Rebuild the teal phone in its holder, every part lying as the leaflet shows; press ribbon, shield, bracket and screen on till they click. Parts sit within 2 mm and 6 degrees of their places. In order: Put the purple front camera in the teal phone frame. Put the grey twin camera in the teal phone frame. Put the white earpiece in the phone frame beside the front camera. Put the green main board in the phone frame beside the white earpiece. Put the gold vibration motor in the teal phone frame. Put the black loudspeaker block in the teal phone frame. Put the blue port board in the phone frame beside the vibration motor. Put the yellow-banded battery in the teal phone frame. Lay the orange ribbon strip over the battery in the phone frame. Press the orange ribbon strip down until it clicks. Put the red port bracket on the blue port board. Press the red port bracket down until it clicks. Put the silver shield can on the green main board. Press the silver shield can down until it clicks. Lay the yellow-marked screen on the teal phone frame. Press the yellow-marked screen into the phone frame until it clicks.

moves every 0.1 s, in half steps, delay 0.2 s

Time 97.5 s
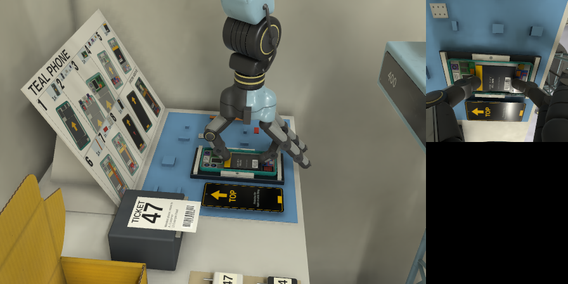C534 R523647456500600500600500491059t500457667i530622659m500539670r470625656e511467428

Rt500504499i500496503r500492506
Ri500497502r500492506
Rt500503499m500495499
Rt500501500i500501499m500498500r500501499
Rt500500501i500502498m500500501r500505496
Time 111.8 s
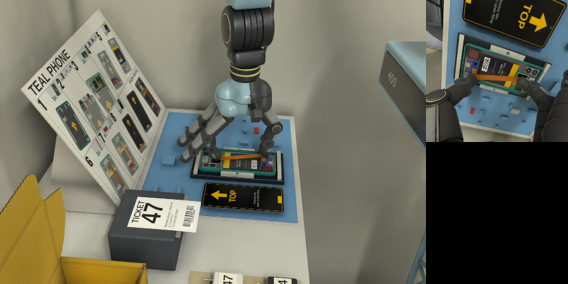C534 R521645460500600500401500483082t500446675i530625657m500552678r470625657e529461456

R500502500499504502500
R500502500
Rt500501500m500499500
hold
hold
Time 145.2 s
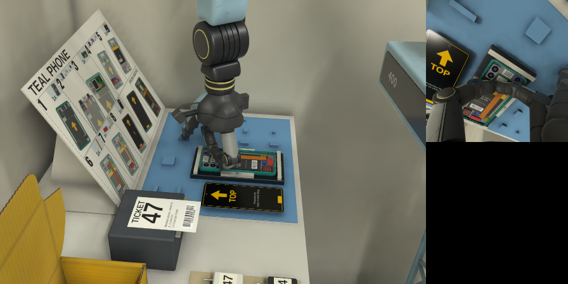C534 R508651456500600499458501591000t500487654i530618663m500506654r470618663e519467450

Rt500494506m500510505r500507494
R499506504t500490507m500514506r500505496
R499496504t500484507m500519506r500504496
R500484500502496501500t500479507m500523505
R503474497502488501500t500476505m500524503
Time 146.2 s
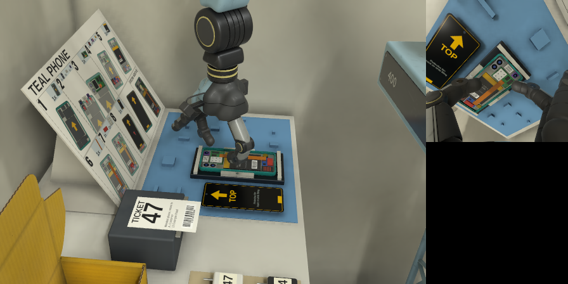C534 R510644457500600501433500574055t500459660i530625657m500538662r470625657e523461446

R514500494500424500500
R512500493500424500500
R512500493501424498500t500501500
R512500489501422498500
R512500489501422498500t500499501
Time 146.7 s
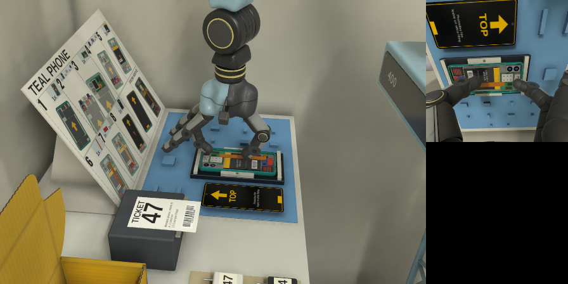C534 R513643456500600501401500512061t500458667i530625657m500541669r470625657e525460447

R511500491500424500500
R510500488500424500500t500499500
R508500486501424498500
R509500484501424498500
R509500484501424498500
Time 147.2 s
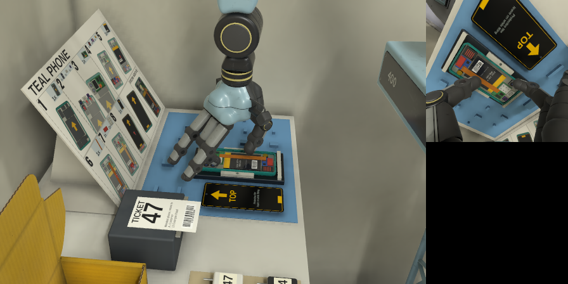C534 R516644452499600502418501443061t500457668i530625657m500541669r470625657e524459445

R509500484501424498500
R507500481501424498500
R507500475501428498500
R512502451500452500500
R513502427498480499500
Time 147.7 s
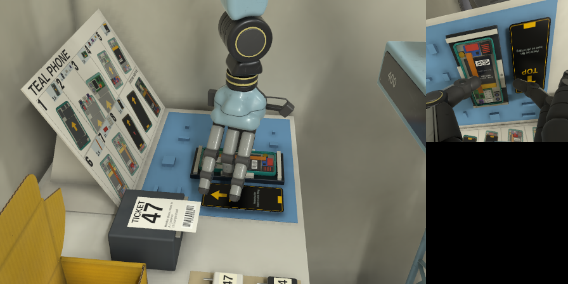C534 R518644448499600502476502403061t500457667i530625657m500541669r470625657e521459438

R512500422
R506500435500500500500
R502506457
R500512477
R500510492
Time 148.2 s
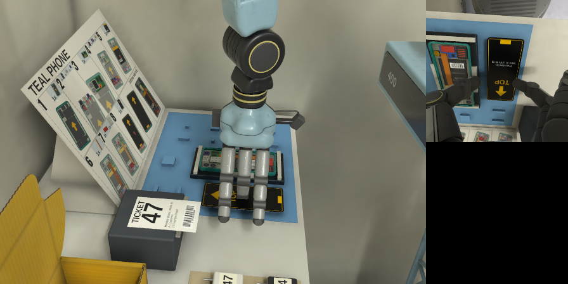C534 R521644431499600502491502400061t500457667i530625657m500541669r470625657e515460419

hold
hold
hold
R498510499498500499500
R499518498
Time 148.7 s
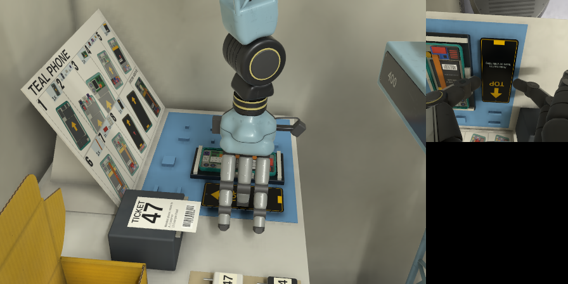C534 R521645429499600502491502400061t500457667i530625657m500541669r470625657e513462415

R499522498498500499500
R499522498
R501518498498500499500
R501514498
hold
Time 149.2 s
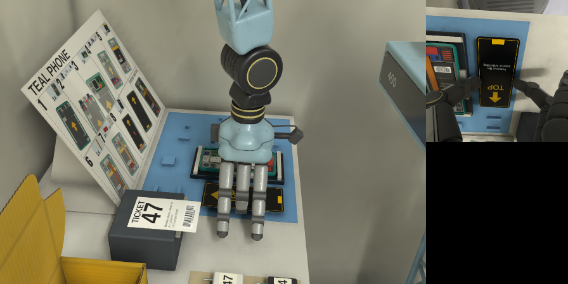C534 R520650428500600500491500400061t500457667i530625657m500541669r470625657e509466416

hold
R500506500t500500501
Rm500499501
Rt500500502
hold
Rt500502498m500499500
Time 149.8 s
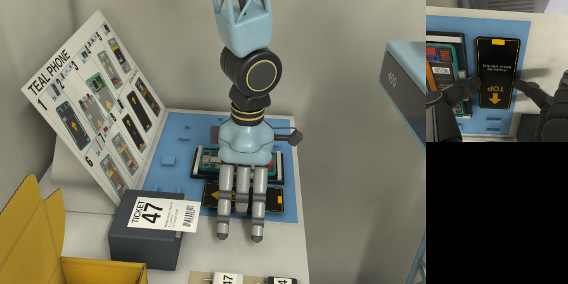C534 R520651429500600501491501400061t500457667i530625657m500542670r470625657e508467416

Rt500505493
hold
Rt500505494
Rt500502498m500499500
Rt500500505i500499501m500495499r500498502
Rt500502505i500495504m500491498r500494505
Rt500502504i500492507m500492499r500493506
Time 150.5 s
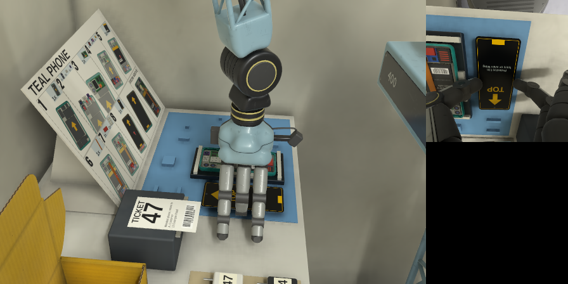C534 R520651428500600500491500400058t500460661i530625657m500542669r470625657e508468417

Rt500503501i500492506m500492497r500492506
Rt500504500i500492506m500493498r500492506
Rt500504499i500494505m500493498r500492506
Rt500505499i500492505m500492498r500492505
Ri500492505r500492505
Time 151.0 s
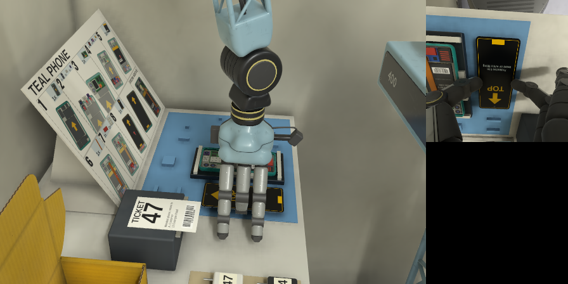C534 R520651428500600500491500400054t500460665i530615665m500538667r470616664e508467417

Ri500493504r500492505
R500502500i500492505r500492505
R500496500i500492504r500492505
R500486500r500492504
R499476504
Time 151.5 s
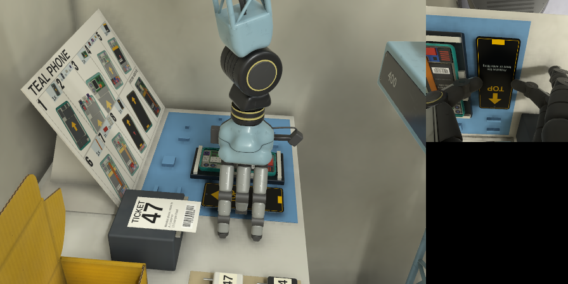C534 R520651428500600500491500400055t500460664i530605671m500538667r470604672e508467417

R494474529t500505498i500495502
R488478557r500497501
R484488577
R481496582
R484500570501500498500
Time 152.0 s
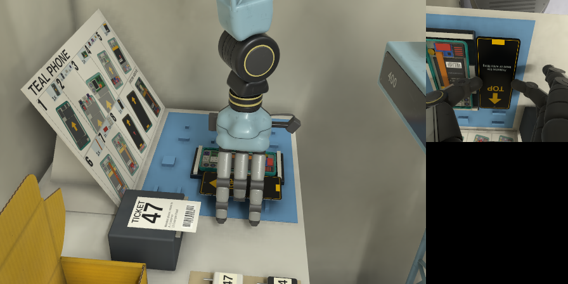C534 R519646434500600500491500400055t500460665i530596676m500538667r470596676e515462425

R488500557
R491500539
R493500523
R497500512
hold
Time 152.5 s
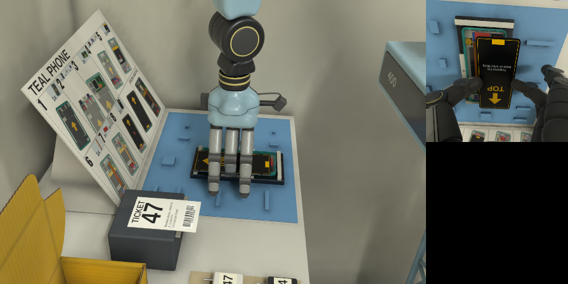C534 R515645451501600500491500400055t500460665i530595676m500538667r470594676e523461446

hold
hold
hold
R507502506
R513504512501500502500
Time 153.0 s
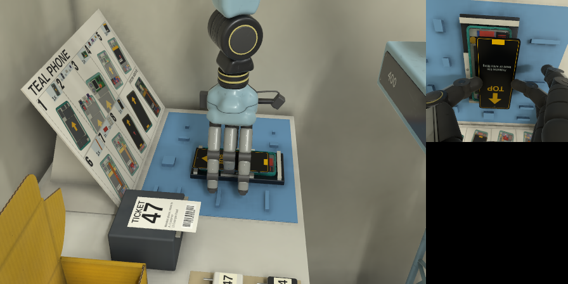C534 R515645453501600500491500400055t500460665i530595676m500538667r470594676e524461448

R518506518
R516504517
R511504512
R505504506
R500504500
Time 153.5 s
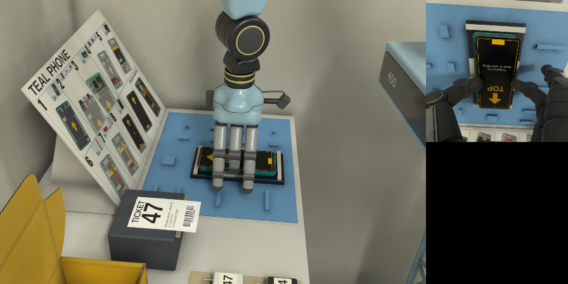C534 R518646456500600501491501400055t500460665i530595676m500538667r470594676e523462447

hold
hold
hold
hold
R502500501
hold
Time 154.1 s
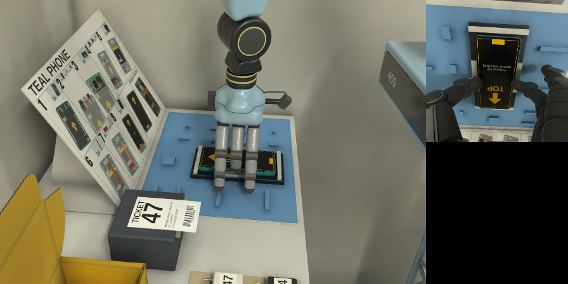C534 R519647457500600501491501400055t500460665i530595676m500538667r470594676e522463448

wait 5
R500498500t500504499i500503499m500493498r500503499
R500496500t500502501i500514493m500497500r500514493
Rt500499502i500522488m500502502r500523487
R502498501t500497503i500521487m500504503r500522486
Ri500514490m500504503r500516489
Rr500510491
Rt500498501i500505495m500503502
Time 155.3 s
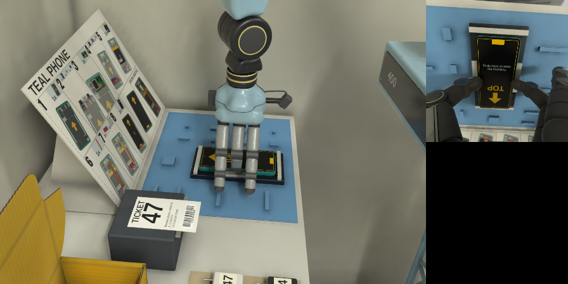C534 R519647457500600501491501400057t500459666i530615665m500539669r470614666e523462448

Ri500505495
R500500500
R498496499i500503497
R499492498m500503501
Ri500503497m500500499
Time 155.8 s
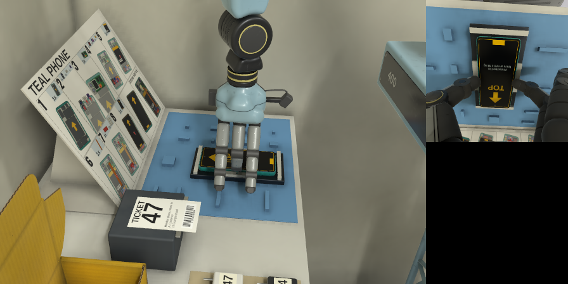C534 R519646457500600501491501400061t500456668i530619662m500540670r470624657e523462448

Ri500507494m500499499
R500500500
hold
Rt500502497i500503497m500498497
R502504501t500505492m500494492
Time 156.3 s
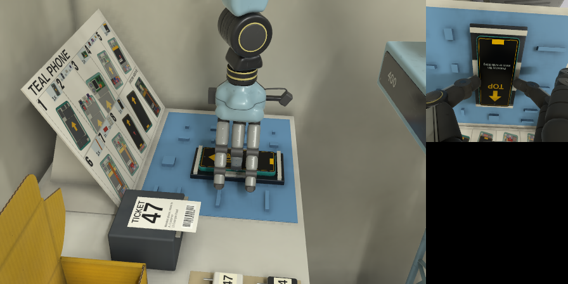C534 R519645456500600501491501400062t500456668i530622660m500542670r470624657e524461448

R502508501t500508490m500492490
R499508502498500499500t500509492m500495493
R499508502t500506496m500496497
R501510502t500499500m500497499
R500512500t500497501
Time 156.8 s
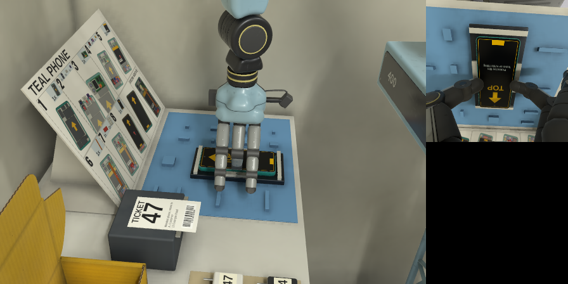C534 R519646456500600500491500400046t500464659i530624657m500534661r470624657e524462449

Rt500498501
Rt500501500
Rt500499502
Rt500502500i500498502m500493498r500499502
R500502500t500499500i500501500m500499500r500501500
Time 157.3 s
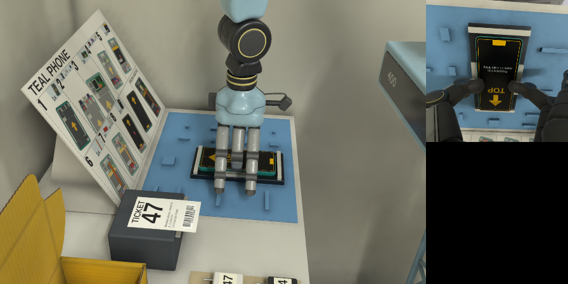C534 R519648457500600500491500400043t500464658i530625657m500531660r470624657e522464449

R500506500t500499500
R500510500t500504498i500498502m500494498r500496503
R500514500t500503500i500499500m500502501r500499500
R500516500t500502500m500498500r500499500
R501514498t500504500i500497502m500497500r500494505
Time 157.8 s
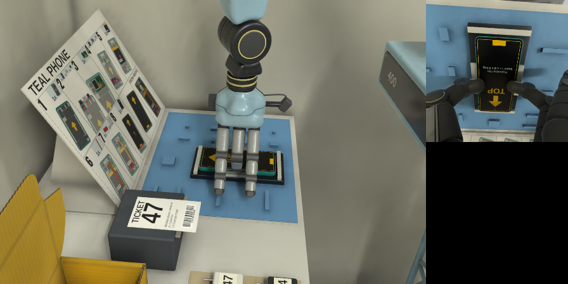C534 R519649457500600500491500400040t500465657i530624657m500528659r470624657e521465449

R501516498i500494505m500497500
R501518498t500502501i500493505m500500501r500492506
Rt500500502m500503503r500492506
Ri500500499m500504503r500492505
Rt500498503i500506496m500505503r500494504
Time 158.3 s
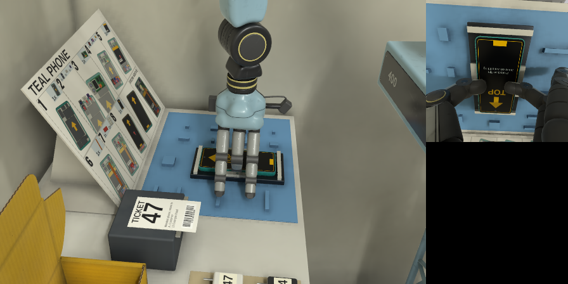C534 R519650457500600501491501400031t500469654i530613667m500523656r470617663e519466448

Ri500509493r500498501
Ri500510493m500505504r500503498
Ri500505496m500506504r500505497
R501506498t500496509i500505496m500509509r500507496
R501496498t500488518i500505496m500517517r500509494
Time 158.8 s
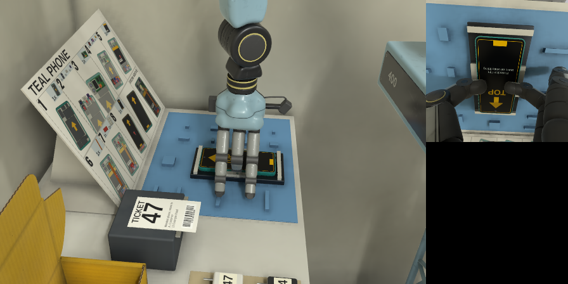C534 R519650457500600501491501400031t500469654i530612668m500523656r470610668e519466447

R501484498t500483520i500506495m500519519r500510492
R500476500t500479517i500513489m500518516
R500466500t500479510i500511490m500523512
R500448500t500484504m500520507r500503497
R502426501t500495501i500504496m500507502e600436535
